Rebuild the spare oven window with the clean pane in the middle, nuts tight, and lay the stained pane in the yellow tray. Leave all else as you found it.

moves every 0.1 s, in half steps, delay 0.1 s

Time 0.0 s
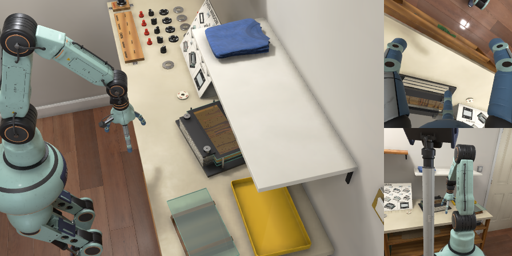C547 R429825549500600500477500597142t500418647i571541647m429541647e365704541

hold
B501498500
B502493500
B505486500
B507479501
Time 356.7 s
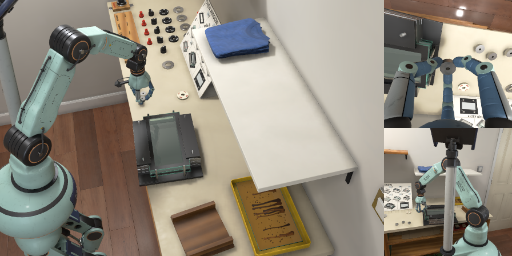C547 R438839611500600501505499600022t500481645i516509646m483509646e397724555

R496494462500394500500
R496494462500396498500i476485483
R494496462498396499500
R494496462498394499500
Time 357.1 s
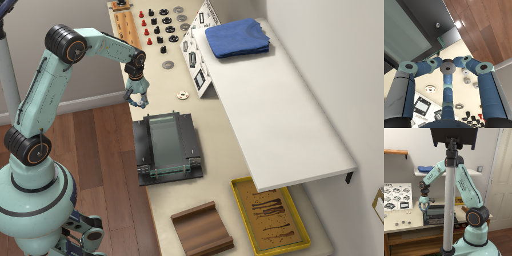C547 R437838602500600501432499573022t500481645i516509646m483509646e395720550

R496496462498394500500
R496494462498396500500
R494494462500396500500
R495496464500406500500
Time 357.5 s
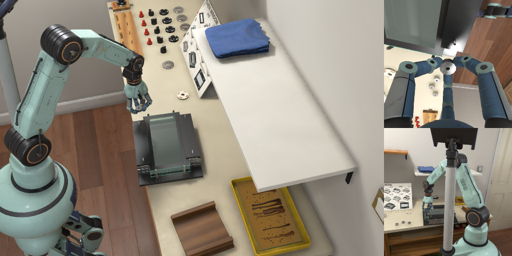C547 R436837594500600500400500503022t500481645i516509646m484509646e394716545

R496496470500418500500
R498496478498438500500
R498498486498460500500
R499500494500478500500
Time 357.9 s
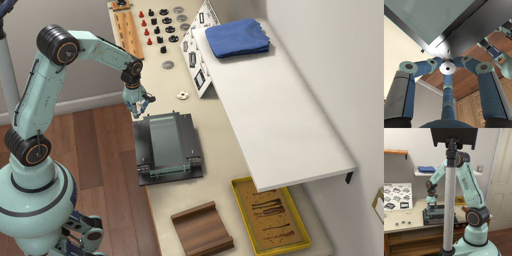C547 R435836588499600499414499450022t500481645i516509646m484509646e392714541

R500500498
hold
hold
R500516500
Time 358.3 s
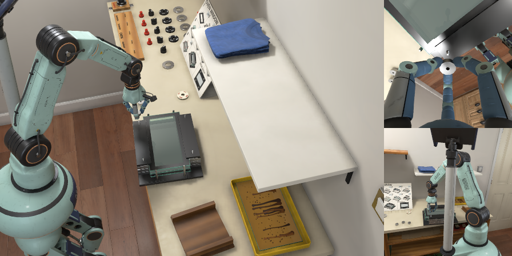C547 R435836587500600500417499445022t500481645i516509646m484509646e392714541

R500534500
R502540500
R502534500
R500526500501500498500
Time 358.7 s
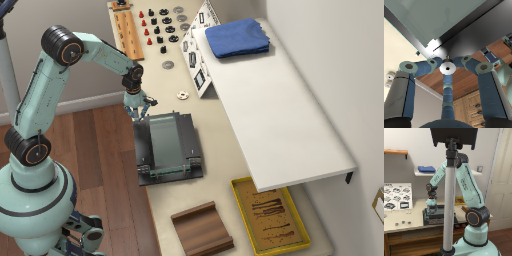C547 R435842587499600499417499445022t500481645i516509646m484509646e395716543

R498518500
R500512500
R500508500
R500504500
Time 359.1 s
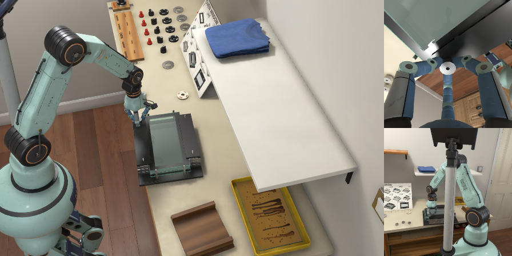C547 R435847587500600500417500445022t500481645i516509646m484509646e397718545

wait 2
R500502500
R500506500
R500506500
R500506500500506500500
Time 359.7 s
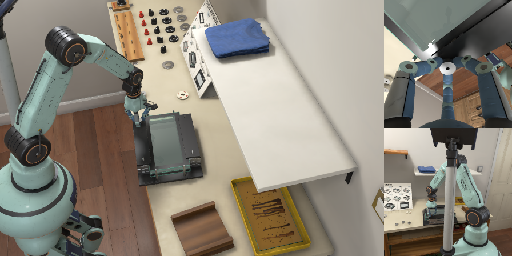C547 R435847587500600500417500445022t500481645i516509646m484509646e397718546

R500504500500544500500
R500500500500586500500
R500500500500606502500
R500500500500612502500
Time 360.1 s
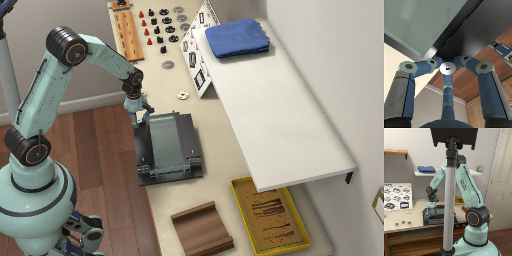C547 R435848587500600500406500465022t500481646i517509646m484510646e397719546

R500500500500610500500i474487483m524485484
R500500500500608500500
R500500500500608500500
R500500500500610500500
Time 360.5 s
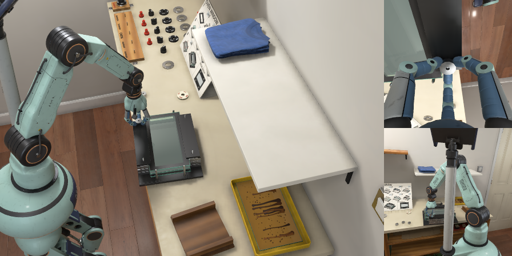C547 R435848587500600500416500554022t500481646i516509646m484509646e397719546

R500500502500610500500
R500500500500610500500
R502500500500608500500
R502500500502608501500
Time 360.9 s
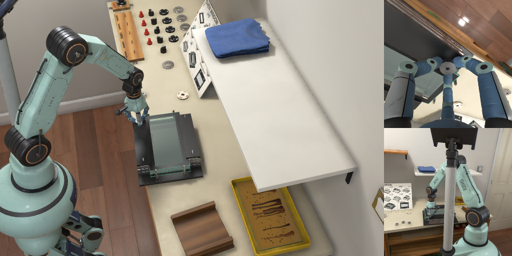C547 R435848587500600500484500599022t500481645i516509646m484509646e397719546

R500500500502608500500
R500500500500608500500
R500500500500610500500
R502500500500610500500
